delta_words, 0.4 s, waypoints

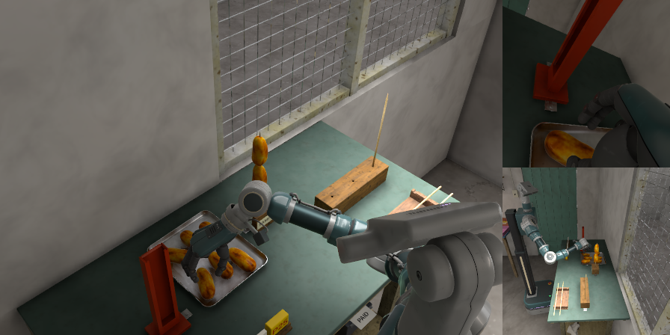R -105 1015 762, -10 99 -14, -94 -14 -31, 41, tips 15 19 125, 24 74 125, 7 75 125, -10 40 66, -21 39 59. Base. Camera 1930, 0 67 74, 100 0 0

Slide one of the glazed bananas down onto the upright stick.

R left 1 down 25 ccw 1 open 1t500500500m500500499r500500500l500500499 B500500500
